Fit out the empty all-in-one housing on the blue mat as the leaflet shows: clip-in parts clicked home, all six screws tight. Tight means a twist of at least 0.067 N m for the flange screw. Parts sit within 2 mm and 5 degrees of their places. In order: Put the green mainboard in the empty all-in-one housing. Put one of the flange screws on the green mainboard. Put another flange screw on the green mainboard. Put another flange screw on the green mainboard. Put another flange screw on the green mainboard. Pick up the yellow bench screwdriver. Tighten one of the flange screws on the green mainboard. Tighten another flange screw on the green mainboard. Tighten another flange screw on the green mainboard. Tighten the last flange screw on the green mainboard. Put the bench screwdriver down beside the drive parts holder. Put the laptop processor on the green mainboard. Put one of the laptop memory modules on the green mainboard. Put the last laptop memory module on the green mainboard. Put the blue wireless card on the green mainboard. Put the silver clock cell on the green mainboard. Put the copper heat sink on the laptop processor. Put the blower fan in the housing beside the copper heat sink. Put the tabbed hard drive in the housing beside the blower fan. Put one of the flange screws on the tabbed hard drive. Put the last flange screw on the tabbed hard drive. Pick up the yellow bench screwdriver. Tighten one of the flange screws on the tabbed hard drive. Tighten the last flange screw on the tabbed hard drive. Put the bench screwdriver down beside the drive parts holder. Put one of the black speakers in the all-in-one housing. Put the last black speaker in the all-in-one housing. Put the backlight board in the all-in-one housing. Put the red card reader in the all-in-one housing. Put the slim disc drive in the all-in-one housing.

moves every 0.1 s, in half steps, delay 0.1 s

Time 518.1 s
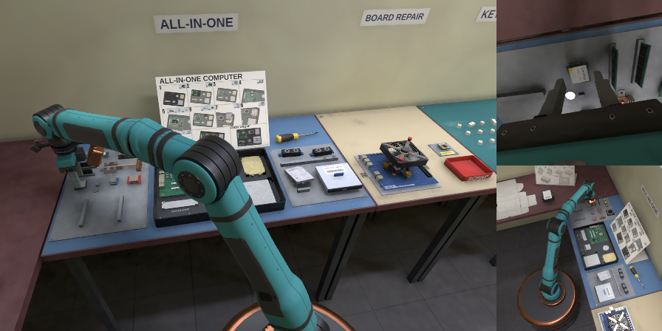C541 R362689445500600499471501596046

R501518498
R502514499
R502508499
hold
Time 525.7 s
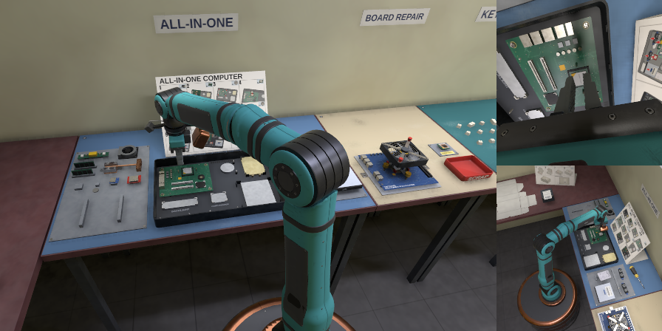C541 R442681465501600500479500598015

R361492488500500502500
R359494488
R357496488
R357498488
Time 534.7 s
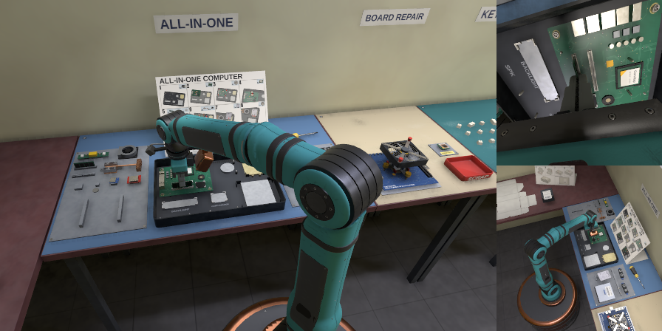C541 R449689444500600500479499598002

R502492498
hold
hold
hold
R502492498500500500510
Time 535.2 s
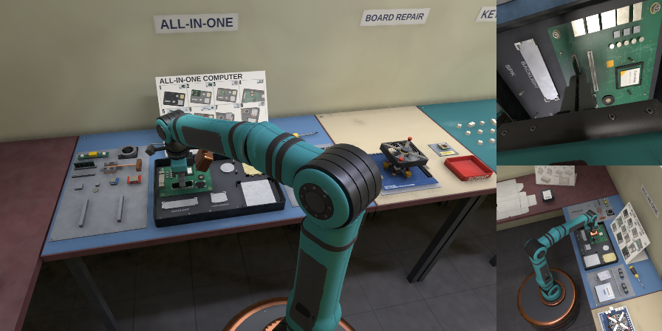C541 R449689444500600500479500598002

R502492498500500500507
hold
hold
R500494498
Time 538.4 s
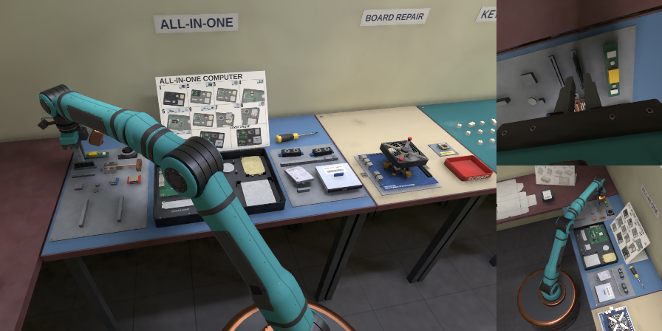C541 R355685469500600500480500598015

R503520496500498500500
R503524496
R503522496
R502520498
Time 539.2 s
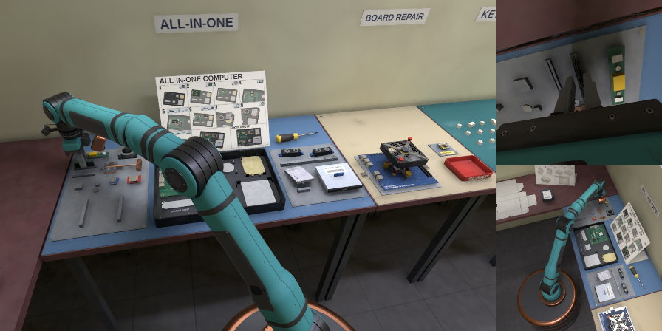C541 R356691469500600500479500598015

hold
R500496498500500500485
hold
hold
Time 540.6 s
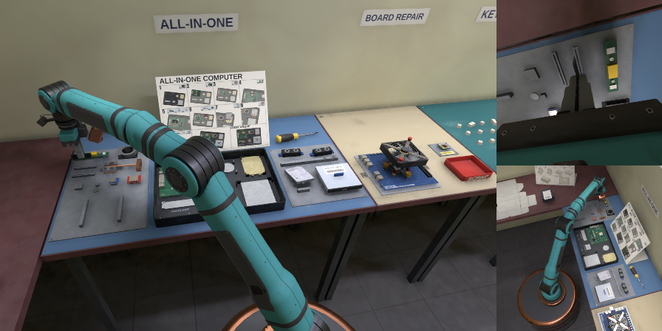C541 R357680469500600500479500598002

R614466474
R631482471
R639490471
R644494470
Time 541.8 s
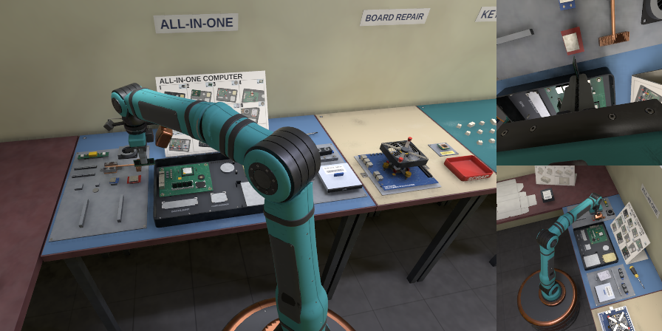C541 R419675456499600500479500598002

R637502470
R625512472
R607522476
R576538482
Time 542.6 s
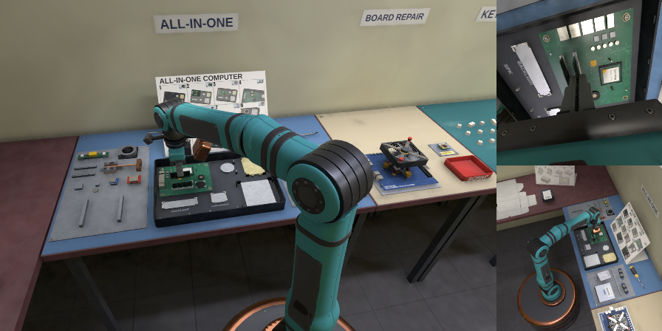C541 R447684450500600500479500598002

hold
hold
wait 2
R502502498
R504506499
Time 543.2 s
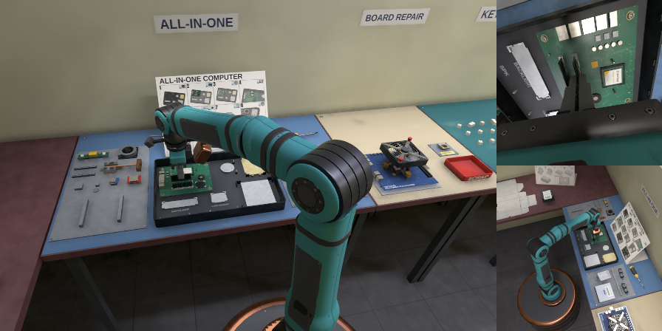C541 R447686450500600500479500598002

R504510499
R502510500
R502510500
R500510500
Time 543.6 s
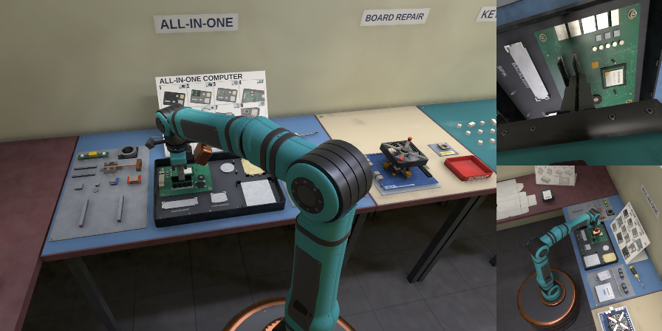C541 R447687450500600500479500598002

R502508498
R502510498
R502518498
R502530498
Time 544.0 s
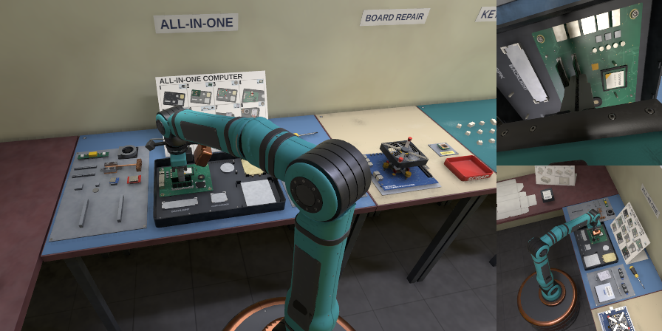C541 R447689450500600500479500598002

R502540498
R502548498
R500548498
R500544498
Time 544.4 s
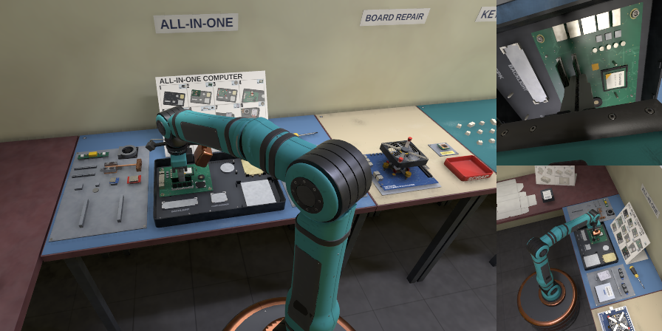C541 R447689450500600501479499598002

R500526498
R500506498
R500498498
R502494498
R502492498
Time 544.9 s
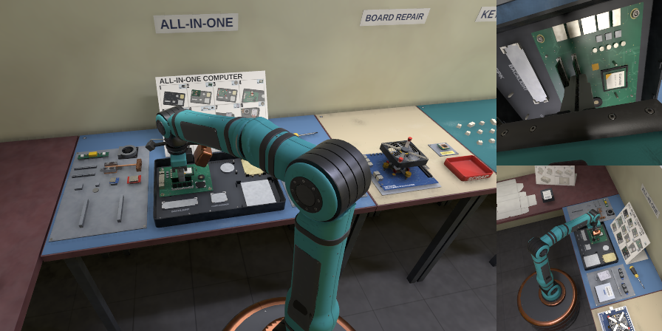C541 R447689450500600500479500598002

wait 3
R500492498500500500510
R500492498500500500507
hold
hold
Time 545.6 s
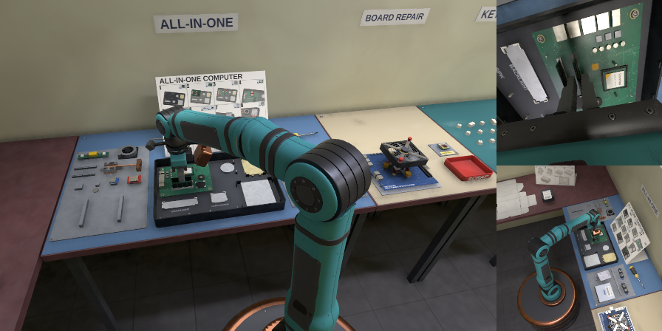C541 R447688450500600500479500598009

R502490498
R500472498
R484458499500500502527
R455450500499502504500
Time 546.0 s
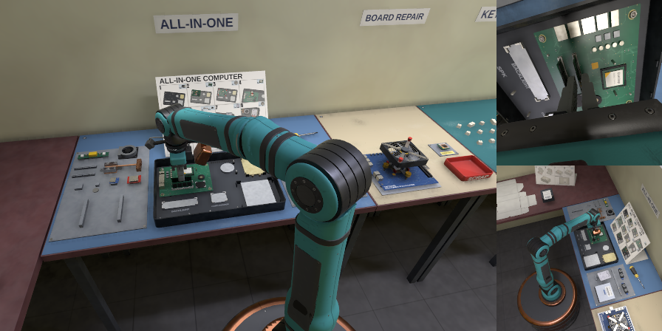C541 R447686450500600500479500598009

R420456501499504506500
R385468502498504508500
R363482502498504510500
R351490503498506512500
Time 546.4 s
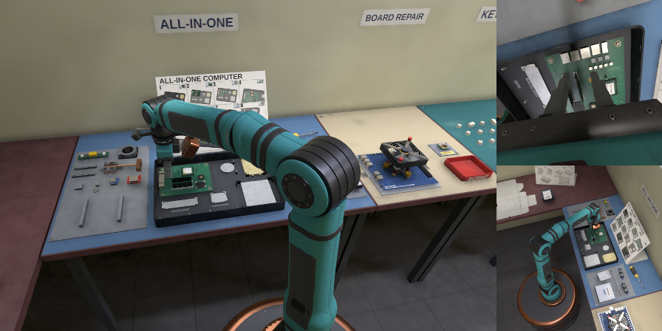C541 R434680450497600499480500598036

R345496502497506514500
R343498503499506514500
R349500502500506514500
R358504502498506514500
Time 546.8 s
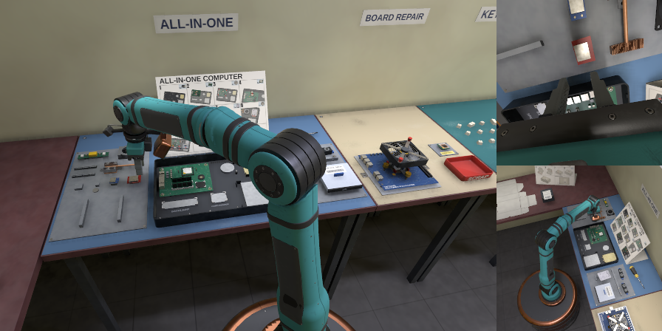C541 R410680451491600498483500599036

R378514501498506512500
R403526501
R433532500499502506500
R464532499
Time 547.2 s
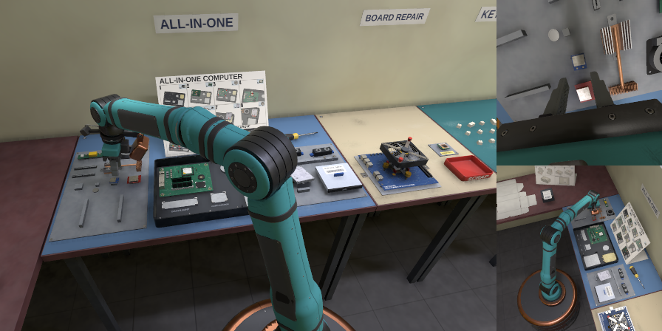C541 R391682452486599498486500599036

R486524498
R496514499
hold
hold
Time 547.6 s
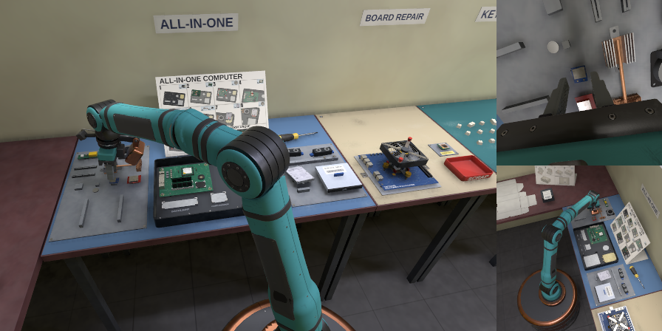C541 R388687452485599498486500599036

R502498498
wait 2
R502504498
R500510498
R499518496500502502500
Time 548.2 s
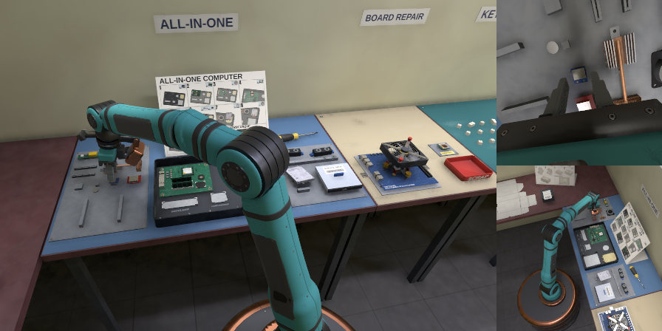C541 R388687452485599498486500599036

R499520496
R499520496
R498518498
R500514498
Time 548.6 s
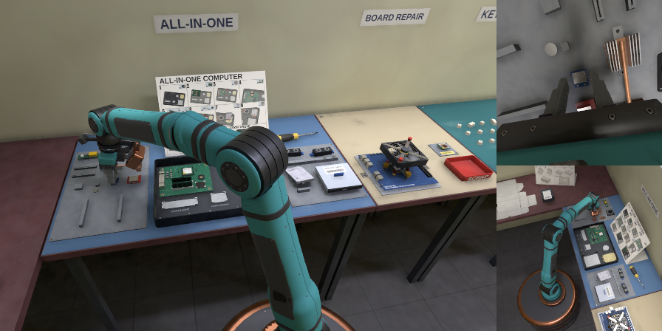C541 R387691451484599498487500599036

R500508498
hold
R502500498
R502498498500500500464
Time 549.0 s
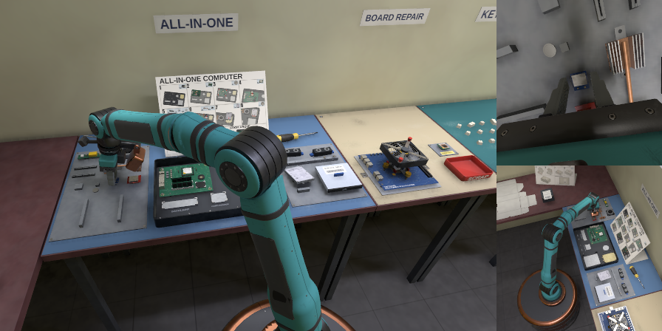C541 R387693451484599497487500599036

hold
hold
hold
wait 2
R500480498
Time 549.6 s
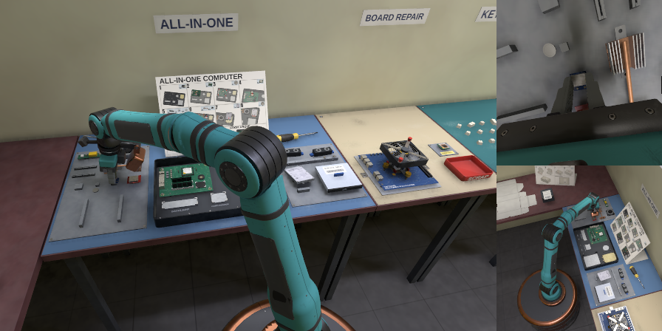C541 R387693451484599497487501599021

R502464498
R506440499
R516428498
R545430498500498500500
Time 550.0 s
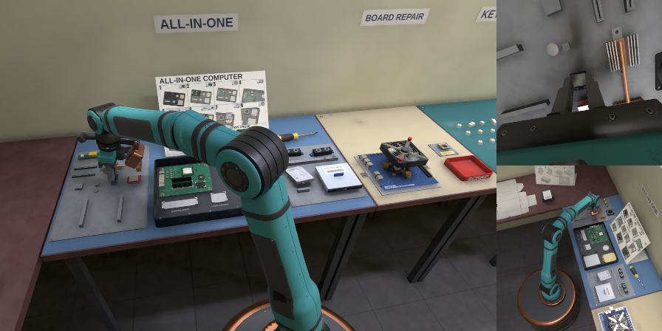C541 R387687451484599497487501599021

R577444496
R610462494500496500500
R632478494
R642488493500496500500
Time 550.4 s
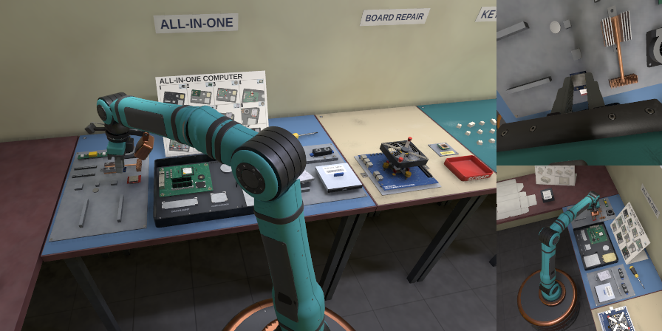C541 R399679451484599497486501599021

R649494493502496500500
R649496492502494498500
R651498491
R649498492500494498500
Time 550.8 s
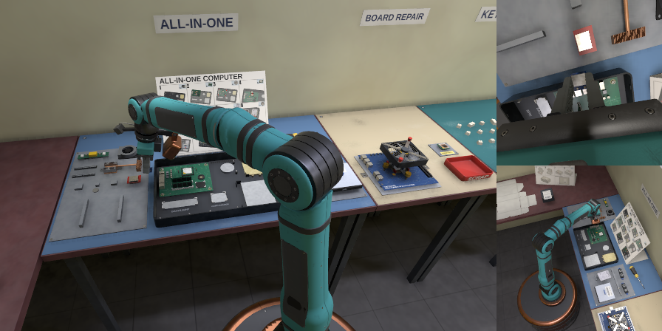C541 R422679450484599497483500599021

R649498493
R647500494500496500500
R644504492500496500500
R630514492500496498500
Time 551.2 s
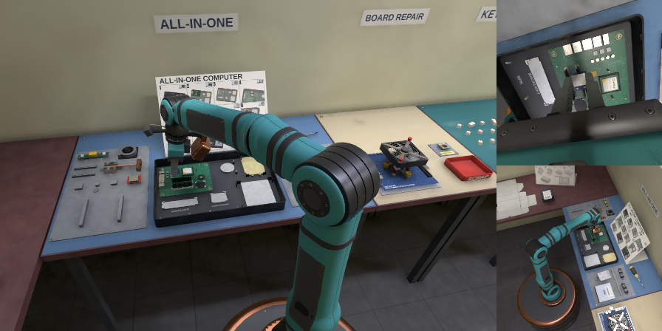C541 R445679449484599497481500598021

R611524493500496498500
R577540495
R546550497
R521548498
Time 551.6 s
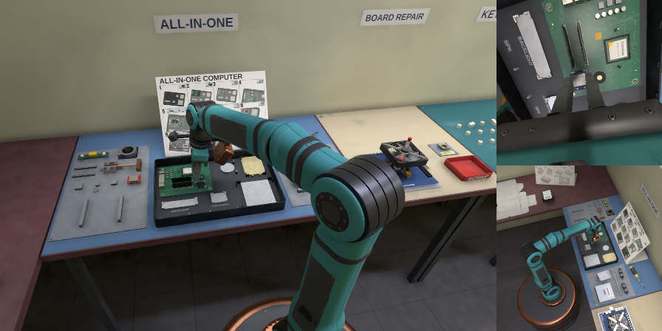C541 R461683449484599496479500598021

R509538498
hold
R502510498
hold
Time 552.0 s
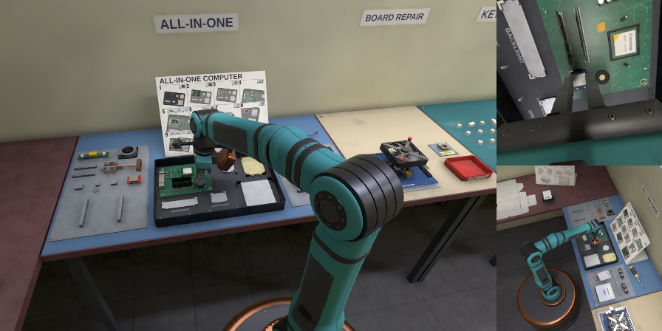C541 R463689449484599496479500598021

hold
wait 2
R500500498
R500502498
R500506498
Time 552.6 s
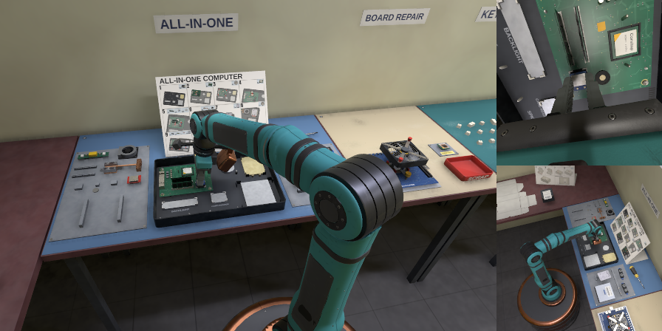C541 R463690449484599496479500598021

R502506498
R502506498
R502506498
R502508498
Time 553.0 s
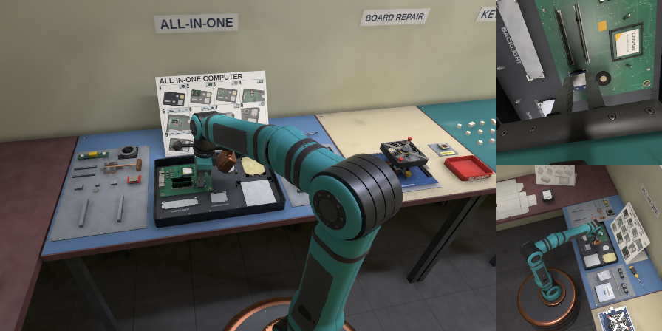C541 R463691449484599496479500598021

R500508498
R500512498
R500518498
R500524498
R500530498
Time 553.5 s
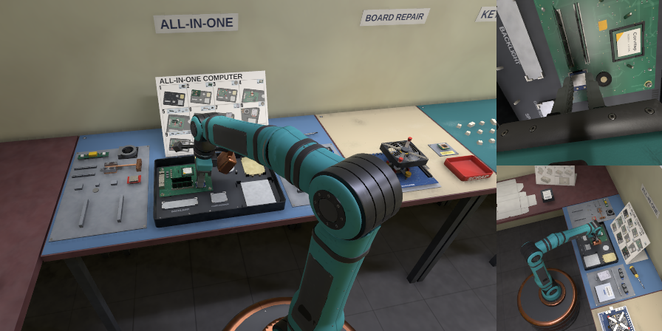C541 R463692449484599497479500598021

hold
R500528498
R502514498
R502502498
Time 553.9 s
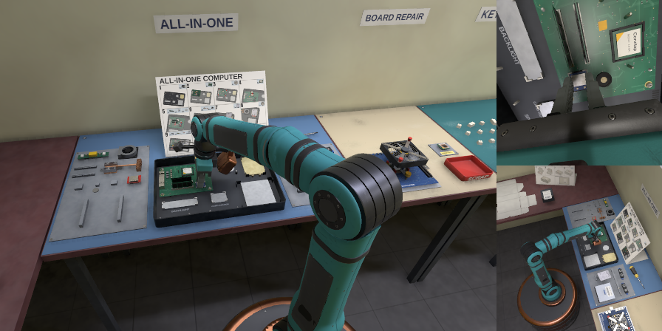C541 R463692449484599497479500598021

R502496498
R500492498
hold
R500490498
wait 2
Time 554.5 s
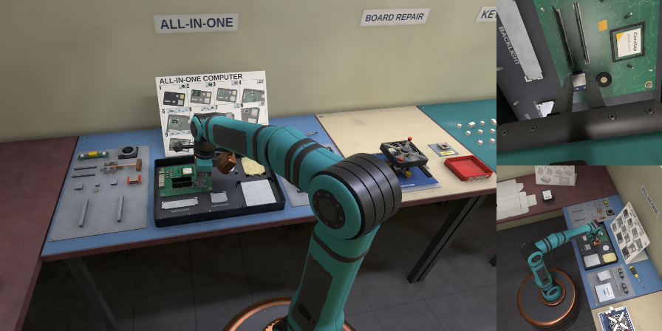C541 R463692449484599496479500598021

R502490498500500500510
R502490498500500500507
R502492498
R502482498
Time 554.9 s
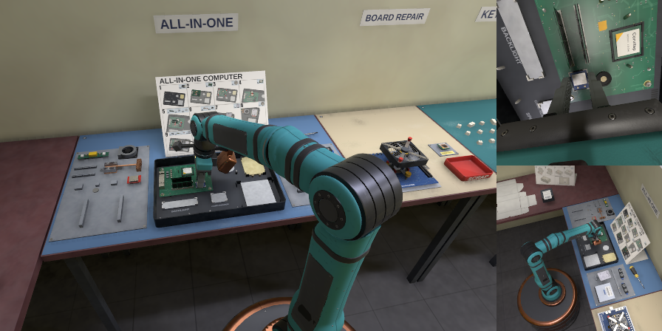C541 R463691449484599496479500598028

R500466498500498500500
R490446498502494500500
R476438497502488498506
R442444493504478499500
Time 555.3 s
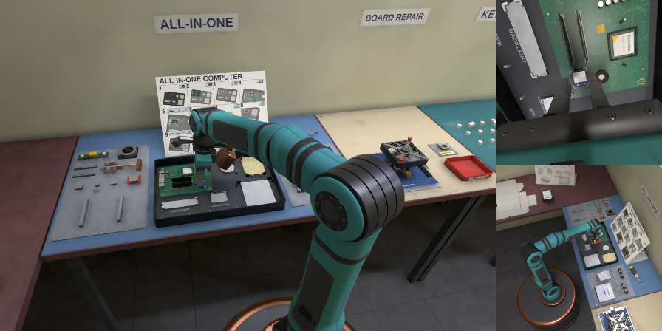C541 R462686449484599496477500597028

R406456490505468497500
R371474488507456496500
R349486485508444494500
R337494484508436495500
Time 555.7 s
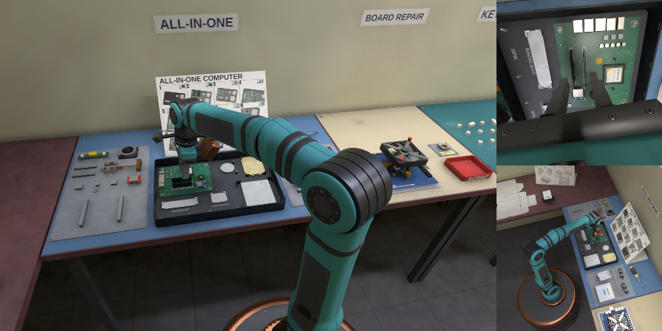C541 R447680448487599497460498592034

R332496484510430494500
R331498483509426493500
R330498481508424493500
R331498481505426494500
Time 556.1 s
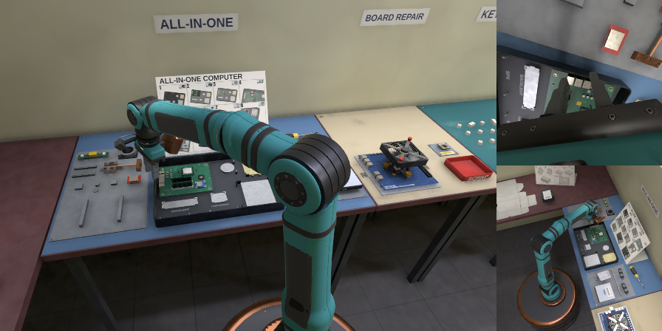C541 R421680445493600498429496570034

R330498483506428495500
R338500484504432495500
R348502485504440495500
R365510485502450495500
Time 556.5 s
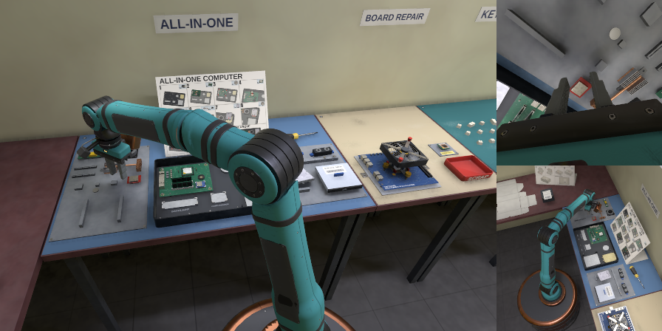C541 R394680443497600499407498538034

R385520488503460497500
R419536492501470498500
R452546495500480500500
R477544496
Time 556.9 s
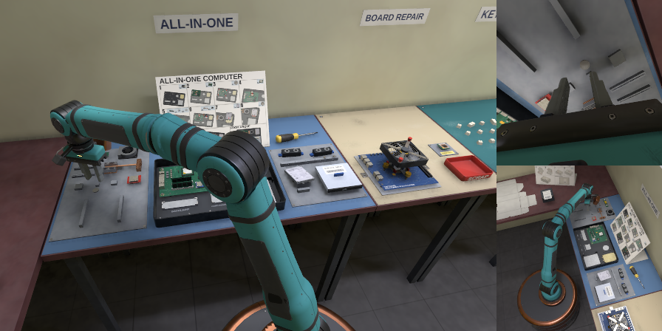C541 R377684441500600500401500516034

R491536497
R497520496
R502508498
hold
